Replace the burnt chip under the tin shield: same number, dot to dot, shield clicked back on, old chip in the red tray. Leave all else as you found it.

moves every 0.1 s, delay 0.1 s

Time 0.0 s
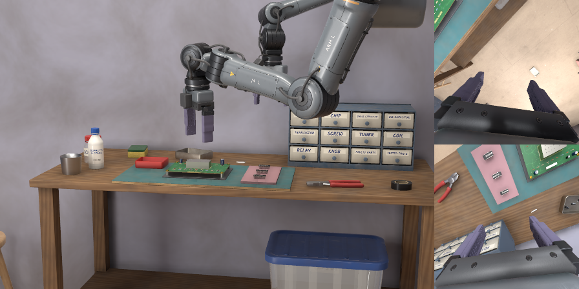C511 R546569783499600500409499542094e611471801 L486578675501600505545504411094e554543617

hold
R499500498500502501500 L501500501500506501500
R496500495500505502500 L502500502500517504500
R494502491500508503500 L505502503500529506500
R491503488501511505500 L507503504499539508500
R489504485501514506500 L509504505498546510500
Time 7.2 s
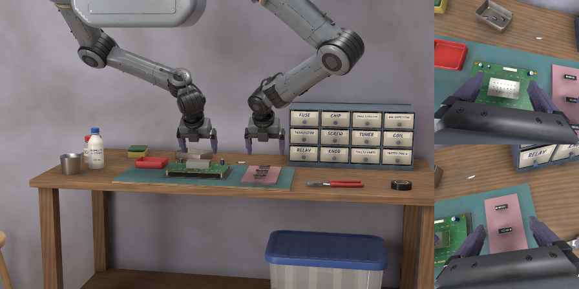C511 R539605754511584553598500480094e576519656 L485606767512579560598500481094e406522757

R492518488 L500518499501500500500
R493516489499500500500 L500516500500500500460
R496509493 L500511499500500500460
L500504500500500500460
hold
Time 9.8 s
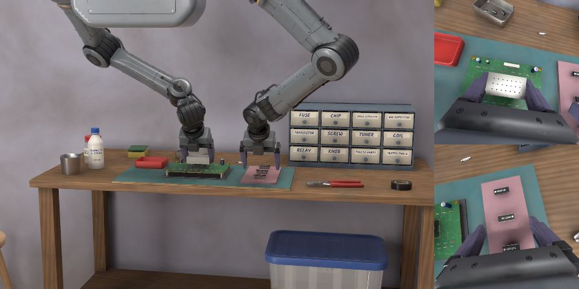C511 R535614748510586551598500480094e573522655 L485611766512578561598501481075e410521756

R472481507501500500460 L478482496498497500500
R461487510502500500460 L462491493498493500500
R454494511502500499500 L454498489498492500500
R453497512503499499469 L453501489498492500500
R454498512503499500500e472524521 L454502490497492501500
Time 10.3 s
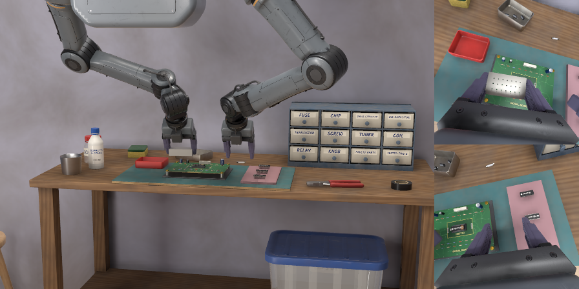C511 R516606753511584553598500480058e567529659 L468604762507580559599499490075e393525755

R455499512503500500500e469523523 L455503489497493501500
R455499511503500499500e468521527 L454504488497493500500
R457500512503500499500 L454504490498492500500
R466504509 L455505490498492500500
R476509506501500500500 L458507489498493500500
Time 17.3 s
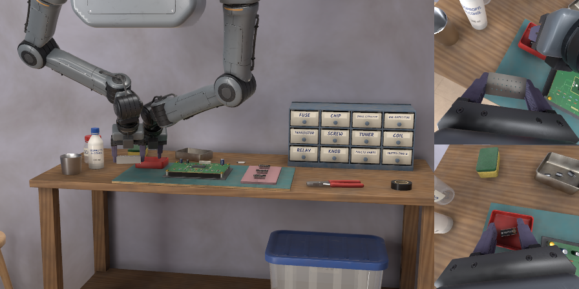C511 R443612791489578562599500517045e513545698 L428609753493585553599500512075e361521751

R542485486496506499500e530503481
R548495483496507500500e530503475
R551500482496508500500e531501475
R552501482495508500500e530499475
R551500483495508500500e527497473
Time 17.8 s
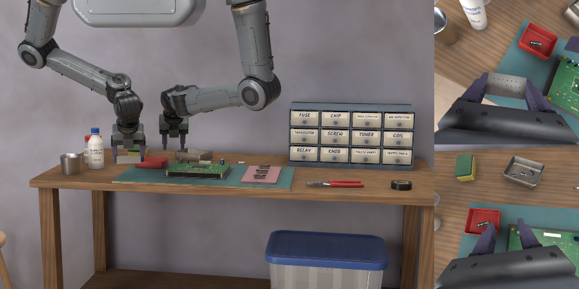C511 R466605783497582557600500505048e530546687 L429609753493585553599500512075e361521751

R551500482496508499500e524496472
R551501482495507499500e520496470
R550502481493507500500e514497467
R549503482489506501500e497502465
R549504481485504502500e478506468
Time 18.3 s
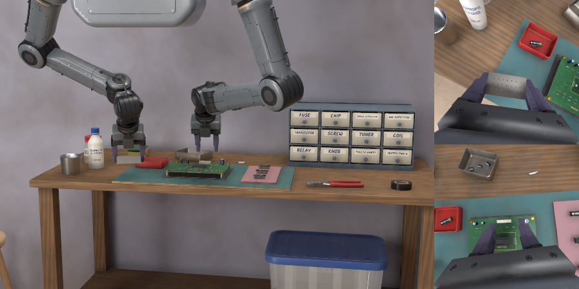C511 R495605772504587548600500491048e541545670 L429609753493585553599500512075e361521751

R549504480483503502500e458509476
R551504479482504502500e444510489
R551505478481504502500e442509505
R549506478482503502500e453506519
R540508482485503502500e475503524
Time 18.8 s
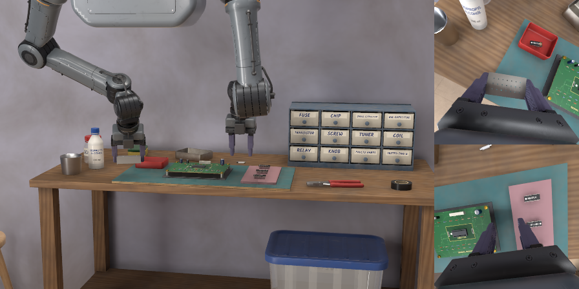C511 R523607760502598518599501483048e518549661 L429609753493585553599500513075e361521751

R529511487488502501500e493501522
R517515494493501500500e507501513
R507518499e513501503
R503512500e510500499
R500503500500500500500
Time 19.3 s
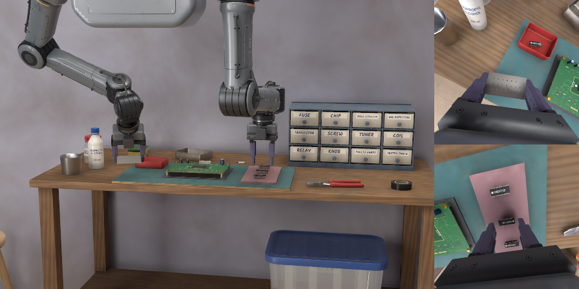C511 R536615753500600500598500480048e514550669 L429609753493585553599500512075e361521751

hold
hold
hold
R500504500
R499507501
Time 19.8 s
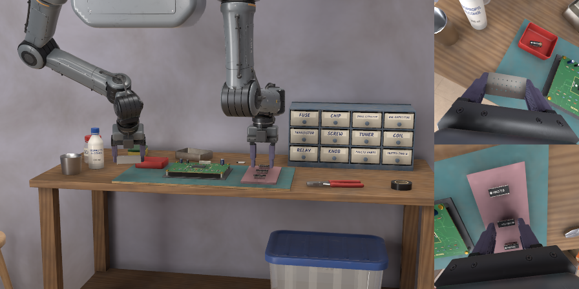C511 R536616753500600500598500480048e514550669 L429609753493585553599500512075e361521751

R499507501
R499505500500500500460
R500503500500500500460
R500502500500500500460
hold
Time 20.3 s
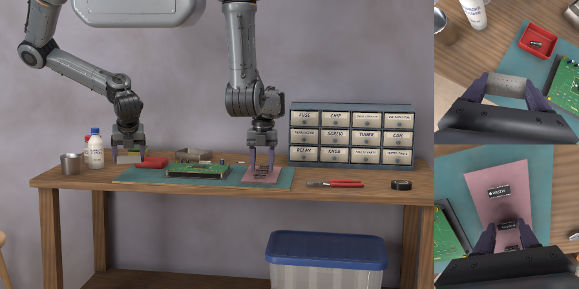C511 R536619753500600500598500480048e517550669 L429609753493585553599500512075e361521751

hold
R500500500500500500490
R500500500500500500490
R500500500500500500490
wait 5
R499489500
R498479500500502500500
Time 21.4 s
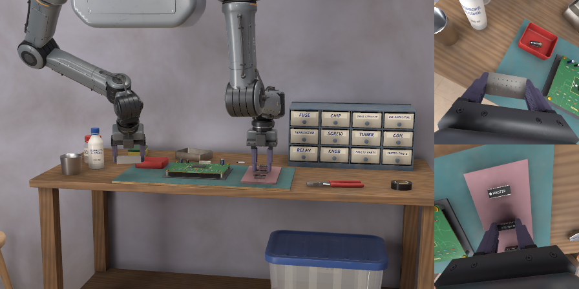C511 R536618753500600500598500480037e517550669 L429609753493585553599500512075e361521751

R492480502500512500500
R486485503500524500500
R480491504499536500500
R476496504500544500500
R474498505500547500500
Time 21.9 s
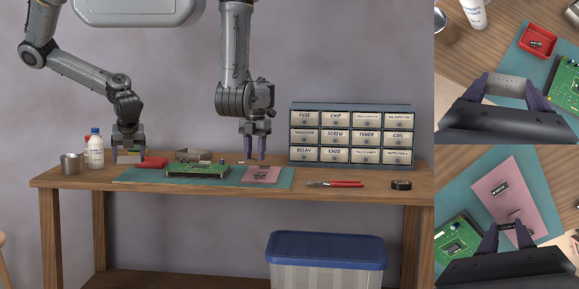C511 R529610755500600500580500440037e510550669 L429609753493585553599500513075e361521751

R473499505500547500500
R473499506500547500500
R473499505500547500500
R473499505500548500500
R473500505500548500500
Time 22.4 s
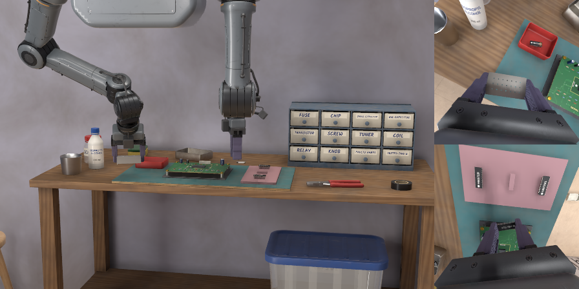C511 R514609758500600500501500400037e512550667 L429609753493585553599500513075e361521751

R473500505500548500500
R473500506500547500500
R473501506500547500500
R474501505500548500500
R474501505501548500500
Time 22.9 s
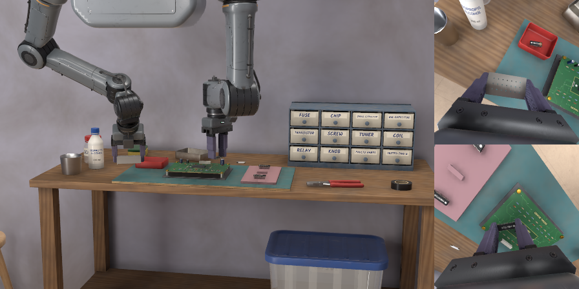C511 R498609761500600500421500439037e514550672 L429609753493585553599500513075e361521751

R474501505501546500500e492498518
R477502504500542501500e489498518
R481503504500535500500
R488505502500523500500
R494506501500512500500
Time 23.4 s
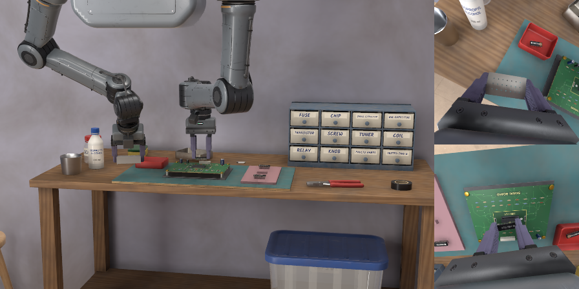C511 R486611764501600500401501512037e510549681 L429609753493585553599500512075e361521751

R497509500
R498510500500501500500
R499506500
hold
hold
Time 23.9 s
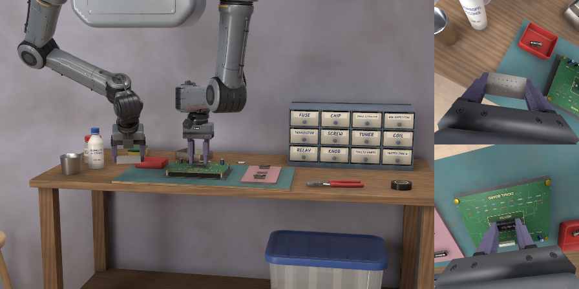C511 R485615764500600500402500519037e505549681 L428609753493585553599500512075e361521751

R500500500
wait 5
R500501500
R500502500
R500502500
R500502500
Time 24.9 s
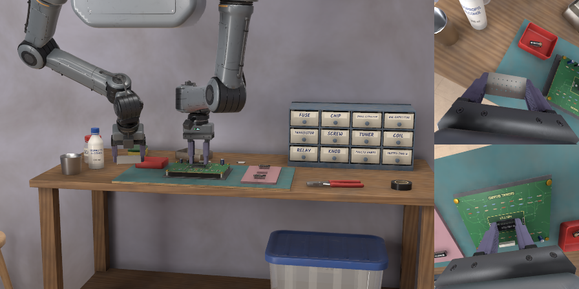C511 R485615764500600500402500519037e505549681 L429609753493585553599500512075e361521751

R500503500
R500503500
R500502500
R501502500
hold
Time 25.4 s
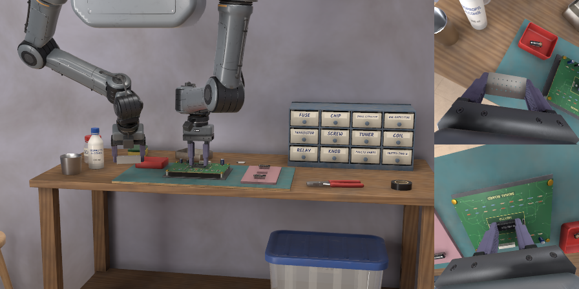C511 R485616764500600500402500519037e504549681 L429609753493585553599500512075e361521751

hold
R500500500
hold
hold
hold
R500500500500500500510
R500500500500500500507
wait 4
R500499500
R500497501
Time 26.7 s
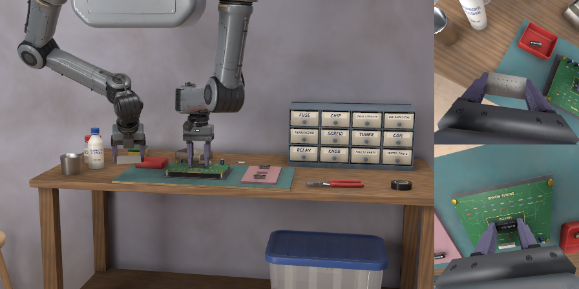C511 R485616764500600500402500519044e504549681 L429609753493585553599500512075e361521751

R501496501
hold
hold
R499500500500500500474
hold
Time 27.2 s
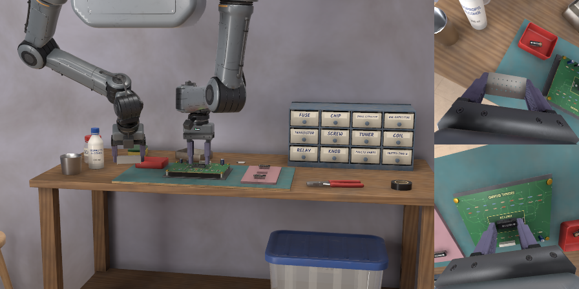C511 R485615764500600500402500519044e505549681 L429609753493585553599500512075e361521751

hold
hold
hold
hold
hold
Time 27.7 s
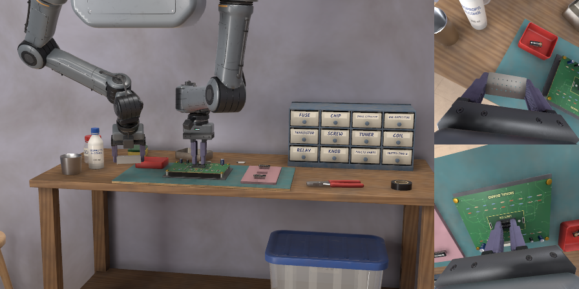C511 R485615764500600500402500519018e504549682 L429609753493585553599500512075e361521751

R500502500
R500505500
R500506500
R501508499
R501510499
R501512499
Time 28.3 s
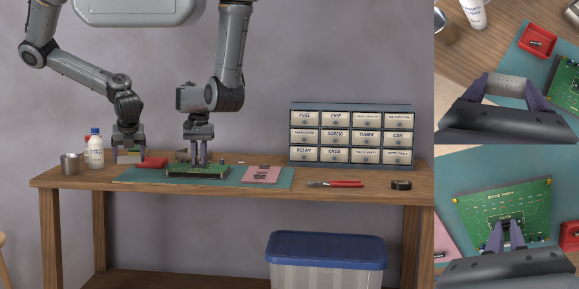C511 R485616764500600500402500519018e504549681 L429609753493585553599500512075e361521751

R501513499
R501514499
hold
hold
R501502500 L510494503
R502491500 L522489506
